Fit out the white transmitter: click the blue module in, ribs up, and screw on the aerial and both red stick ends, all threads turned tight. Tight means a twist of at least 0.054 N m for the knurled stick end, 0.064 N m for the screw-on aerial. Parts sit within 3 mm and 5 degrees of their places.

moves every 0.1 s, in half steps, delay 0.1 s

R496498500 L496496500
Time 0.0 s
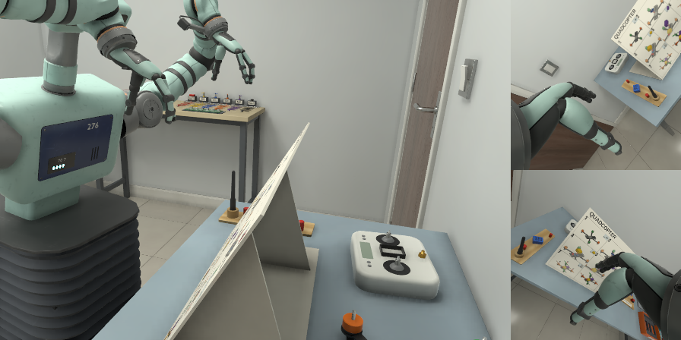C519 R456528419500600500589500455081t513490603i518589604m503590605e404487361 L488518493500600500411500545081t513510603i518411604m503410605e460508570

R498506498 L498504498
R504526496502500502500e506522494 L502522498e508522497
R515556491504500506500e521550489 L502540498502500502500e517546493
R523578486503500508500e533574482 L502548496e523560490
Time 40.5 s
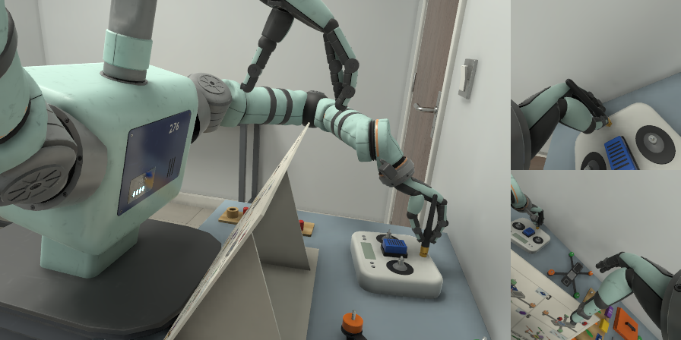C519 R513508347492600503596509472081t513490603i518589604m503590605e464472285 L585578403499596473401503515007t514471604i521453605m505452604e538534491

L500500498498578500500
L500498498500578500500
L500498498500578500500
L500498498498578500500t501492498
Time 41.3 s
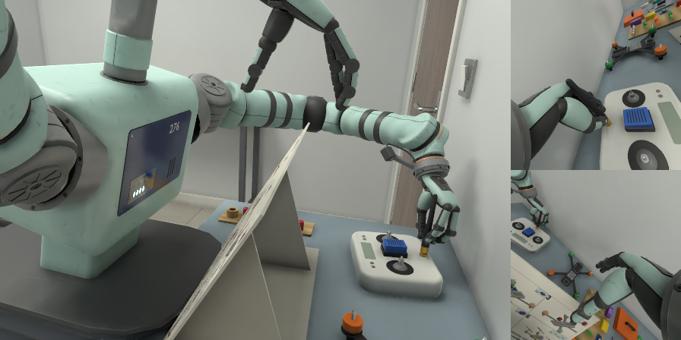C519 R513508347492600503596509472081t513490603i518589604m503590605e464472285 L585578403475596489473504596006t514471604i521453605m505451604e542538484

hold
hold
L496498500500498500500t500494498i498506498
L496498500500494500500t500498500i499502500m500501500
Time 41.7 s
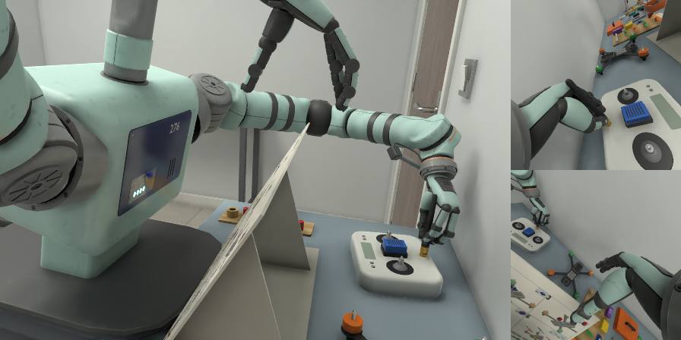C519 R513508347492600503596509472081t513490603i518589604m503590605e464472285 L585578403474596490478504597006t513471604i520453605m505451604e542539483

L496498502500490500500t500501500i500499500m500499500
L498498502500486500500t501501500i500499500m500498500
L498498500500470502500t501502500i500498500m500498500
L498498502500448504500t501503500i500498500m500497500
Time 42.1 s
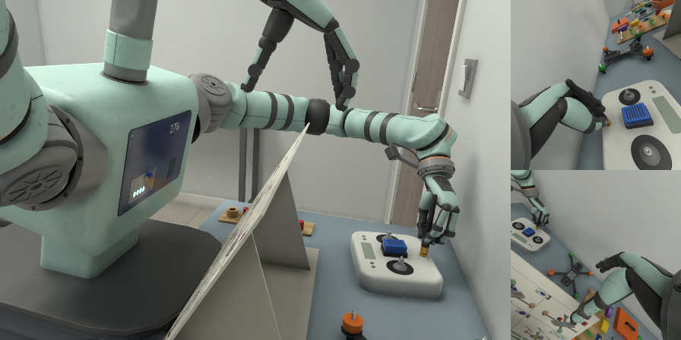C519 R513508347492600503596509472081t513490603i518589604m503590605e464472285 L585578403475596488468504595010t513473604i520451606m505450604e541538486

L498496504500424504500t500506500i500493499m500494500
L496494504500406504500t499505500i500493500m500495501
L494494502496400506500i500494500
L494496502494402506500m501498501
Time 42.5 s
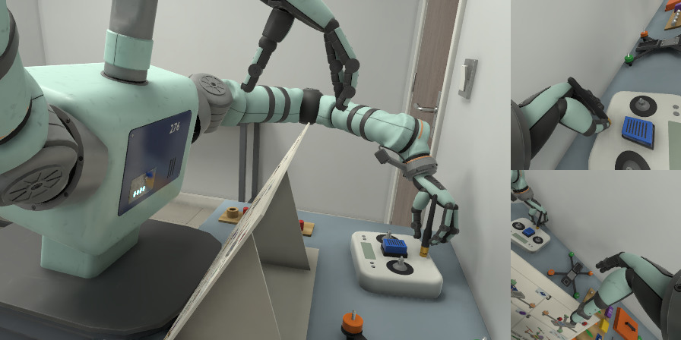C519 R513508347492600503596509472081t513490603i518589604m503590605e464472285 L585578403483595475420501560021t513478604i520445605m505444604e537530493

L496496502494398504500t500494501i500506500m501504501
L496496500494390502500t500495500i500506500
L498494498494398500500t500494500i500506500m500505500
L496494498496420498500t500494500i500506500m500506500
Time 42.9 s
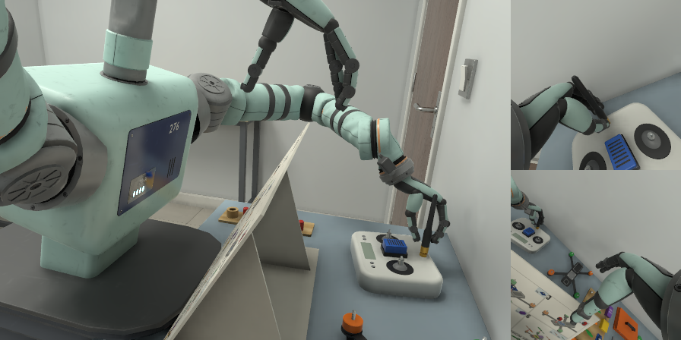C519 R513508347492600503596509472081t513490603i518589604m503590605e464472285 L585578403508593464403500477013t513474605i520449606m506448606e541532487

L496494500498450498500i500506500m500506500
L498496500500478498500t500501500i499507500m500506500
Lt500497499i499503499m500502499
Lt501491497i499503498m499504497
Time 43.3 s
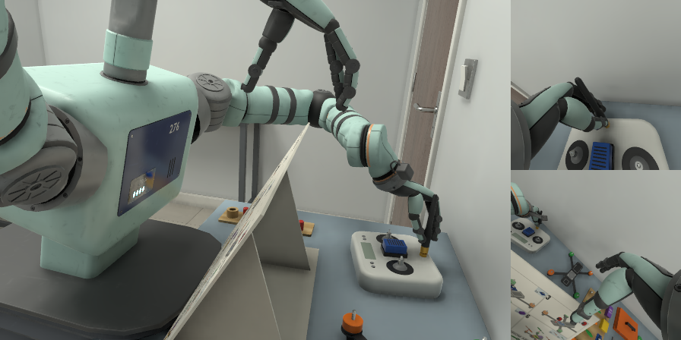C519 R513508347492600503596509472081t513490603i518589604m503590605e464472285 L585577403517592466410500456009t512474605i520453606m506451607e544533481

Lt502484495i499505497m499506496
L498498502502512500500t502487496i499504498m499505497
L500498502500536500500m500505498
L502498504500560502500i498505498
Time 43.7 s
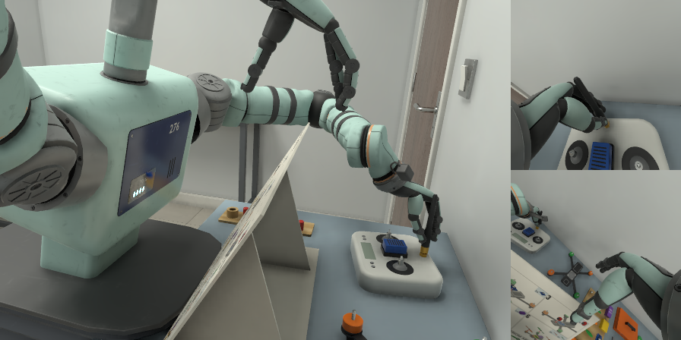C519 R513508347492600503596509472081t513490603i518589604m503590605e464472285 L585578403514593465407500463007t513471605i521453605m505451605e542533485

L504500504500580502500t501487496i498506498m500506498
L504500502500592502500t500486495i498507497
L504500502500596500500t500485495m500507497
L504500500498596500500i499508497
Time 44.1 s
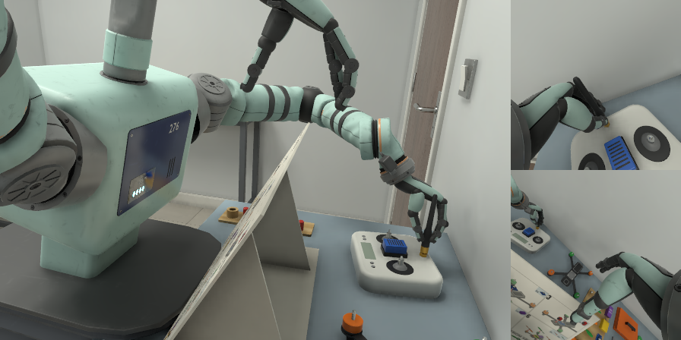C519 R513508347492600503596509472081t513490603i518589604m503590605e464472285 L585578403490593465403498523006t513471604i520452605m505451606e537531494

L506498500498596500500
L506498498498594498500
L504498496498596500500
L502498496498588500500
